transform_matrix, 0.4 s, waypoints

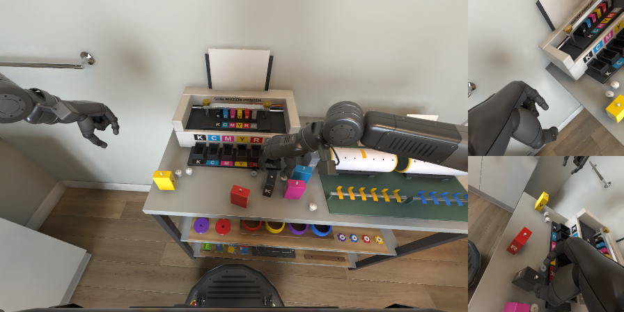R 382 -112 115, 0 0 -100, 31 95 0, 23, tips 15 20 124, 15 73 126, 6 43 74, -10 40 66, -22 39 59. L 441 343 192, 0 -1 -100, -96 27 -1, 21, tips 15 -22 124, 15 -72 126, 7 -44 74, -10 -40 66, -21 -39 59. Base. Head 0 50. Camera 80 1 562, 62 0 -78, 0 -100 0
right matrix: -0.950 0.312 -0.003 0.382 0.312 0.950 0.000 -0.112 0.003 -0.001 -1.000 0.115; gripper: 0.023; thumb: 0.015 0.020 0.124; index: 0.015 0.073 0.126; middle: 0.006 0.043 0.074; ring: -0.010 0.040 0.066; little: -0.022 0.039 0.059
left matrix: -0.265 -0.964 0.003 0.441 -0.964 0.265 -0.008 0.343 0.007 -0.005 -1.000 0.192; gripper: 0.021; thumb: 0.015 -0.022 0.124; index: 0.015 -0.072 0.126; middle: 0.007 -0.044 0.074; ring: -0.010 -0.040 0.066; little: -0.021 -0.039 0.059
base: 0.000 0.000 0.000
head: 0.001 0.873

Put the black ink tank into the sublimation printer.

right matrix: -0.962 0.272 0.005 0.382 0.272 0.962 -0.004 -0.113 -0.006 -0.003 -1.000 0.070; little: -0.021 0.039 0.058
left matrix: -0.265 -0.964 0.004 0.441 -0.964 0.265 -0.008 0.343 0.007 -0.006 -1.000 0.192; thumb: 0.016 -0.022 0.125; index: 0.015 -0.071 0.126; ring: -0.010 -0.041 0.065; little: -0.022 -0.039 0.060
